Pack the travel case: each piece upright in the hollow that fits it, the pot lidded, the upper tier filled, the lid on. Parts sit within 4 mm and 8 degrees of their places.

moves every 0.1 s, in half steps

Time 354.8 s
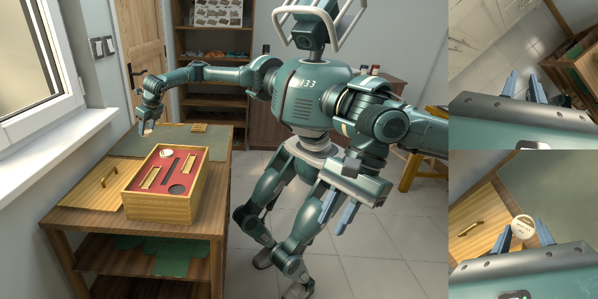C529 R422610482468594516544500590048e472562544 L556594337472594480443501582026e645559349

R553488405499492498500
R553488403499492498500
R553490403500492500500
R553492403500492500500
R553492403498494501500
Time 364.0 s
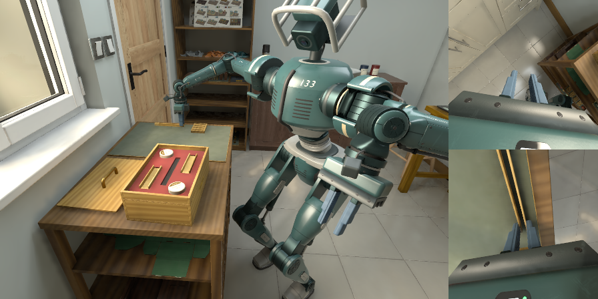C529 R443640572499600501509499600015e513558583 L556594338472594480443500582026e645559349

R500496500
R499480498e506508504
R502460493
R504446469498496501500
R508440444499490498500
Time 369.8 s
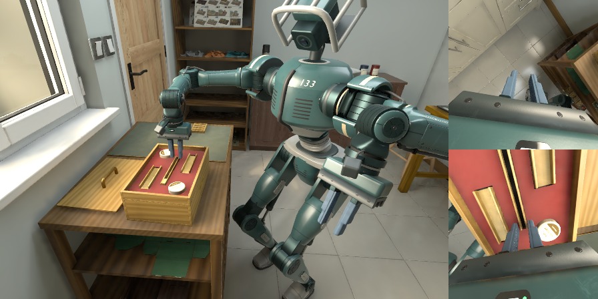C529 R459616445499600499401499512020e465564521 L556594337472594480443500582026e645559349

R458454496499500504507
R430464493498498511500
R404476494496498518507
R391492492495498523500
R387504491494498525500
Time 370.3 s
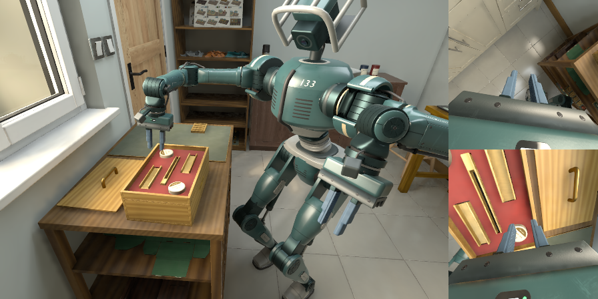C529 R438608444487599497401488511032e465560518 L556594338472594480443500582026e645559349

R387516491494500525500
R388526491494500525500
R392534489494498525500
R397544490492498526503
R409556494493498524500
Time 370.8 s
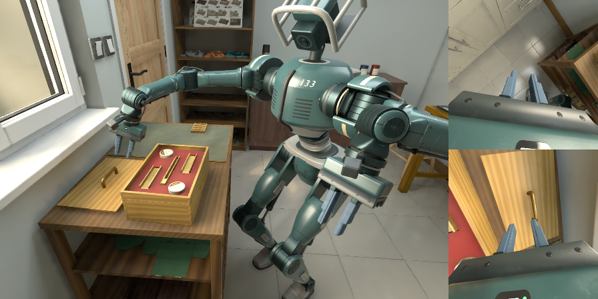C529 R408615442465593492407466512033e465564512 L556594337472594480443500582026e645559349

R426566494497498520500
R452562496496498514500
R478548497498500507500
R493530498
hold
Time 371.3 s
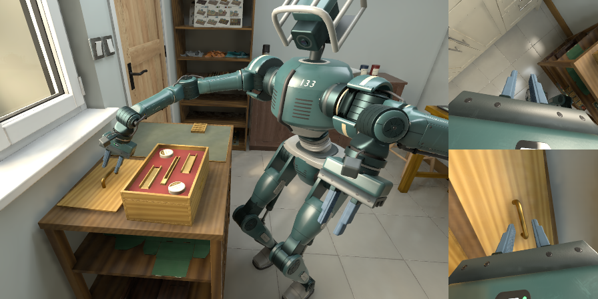C529 R397629441456589490410457512035e466571506 L556594338472594480443500582026e645559349

hold
hold
R493514498
R486528496500498500500
R486532496
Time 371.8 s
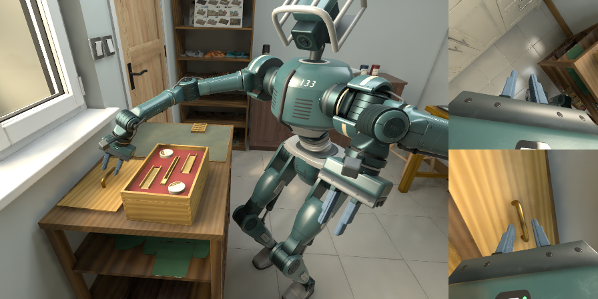C529 R395632441456589490410457511035e466572504 L556594338472594480443500582026e645559349

R489526498
R493514498
R497504499
hold
R500500500500500500465
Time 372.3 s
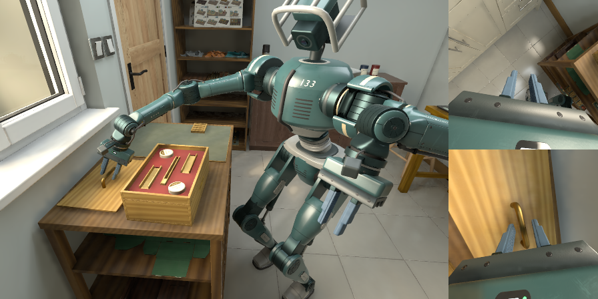C529 R394636440456589489410457511035e467574502 L556594338472594480443500582026e645559349

hold
hold
hold
hold
hold
R500496500
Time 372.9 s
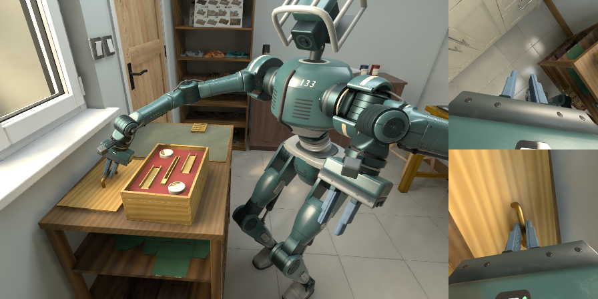C529 R394636440456589490410457511011e467574502 L556594338472594480443500582026e645559349

R500480500
R500456500
R499428498
R502408499
R513398495
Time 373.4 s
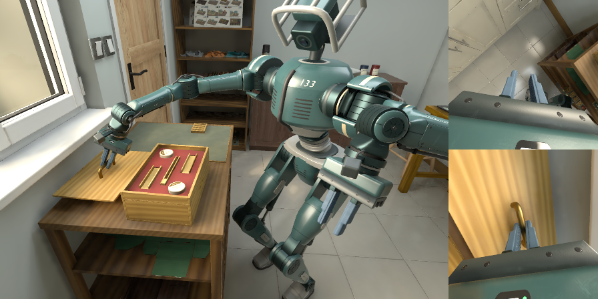C529 R394622440456589490410457511011e465568504 L556594337472594480443500582026e645559349

R530402494
R552414490
R569428486
R585444483e500466523
R595456481 Le500500500
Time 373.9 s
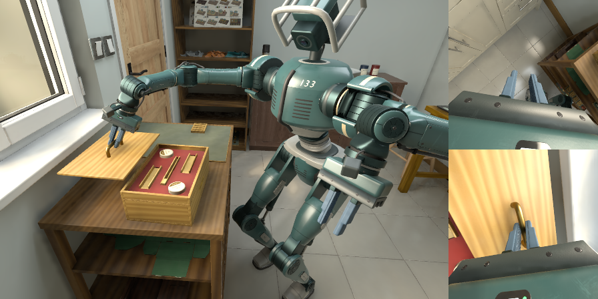C529 R409600437456589489410457511011e465557511 L556594338472594480443500582026e644559349

R599468480
R601478479
R603490480
R605494478
R605506478
